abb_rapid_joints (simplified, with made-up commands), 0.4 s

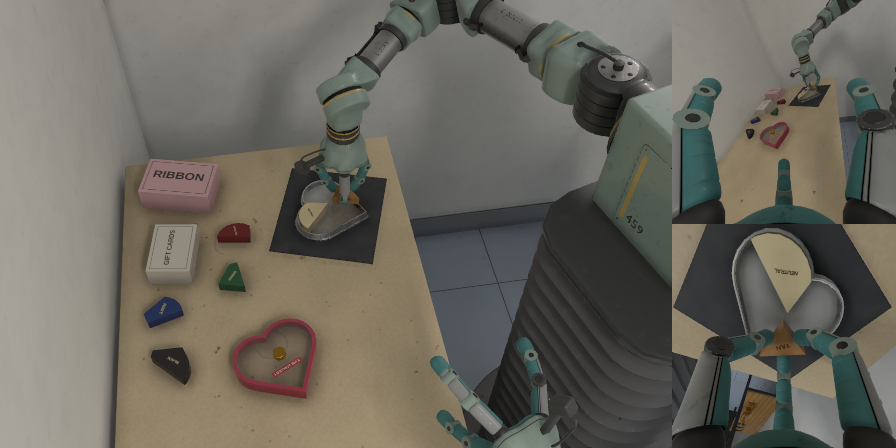R joints 85 82 -102 109 -122 88 -67, 372 -481 50, 0 0 -100, -36 -93 0, 26, tips 0 -22 146, 18 10 146, -18 10 146. L joints 31 29 -10 115 -96 84 -146, 443 69 285, 6 -100 -7, -99 -7 12, 142, tips 0 82 147, 71 -41 147, -71 -41 147. Torso joints 355. Base. Camera 769 411 1139, -25 -58 -77, -91 41 -1
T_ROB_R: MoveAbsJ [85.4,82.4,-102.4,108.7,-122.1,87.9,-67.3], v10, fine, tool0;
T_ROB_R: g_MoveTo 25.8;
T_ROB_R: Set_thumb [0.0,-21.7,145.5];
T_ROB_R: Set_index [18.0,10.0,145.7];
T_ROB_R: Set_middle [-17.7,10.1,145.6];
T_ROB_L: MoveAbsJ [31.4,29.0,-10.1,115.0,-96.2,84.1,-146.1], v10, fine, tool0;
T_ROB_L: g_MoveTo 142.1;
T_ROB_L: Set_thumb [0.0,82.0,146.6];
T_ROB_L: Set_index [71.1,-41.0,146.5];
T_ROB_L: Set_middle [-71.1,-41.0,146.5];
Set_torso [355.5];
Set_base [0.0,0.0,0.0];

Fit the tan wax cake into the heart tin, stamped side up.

T_ROB_R: MoveAbsJ [83.4,81.9,-102.9,107.8,-121.9,84.9,-66.2], v40, fine, tool0;
T_ROB_R: g_MoveTo 11.0;
T_ROB_R: Set_thumb [0.0,-15.2,143.1];
T_ROB_R: Set_index [9.2,6.0,141.8];
T_ROB_R: Set_middle [-8.9,5.1,142.0];
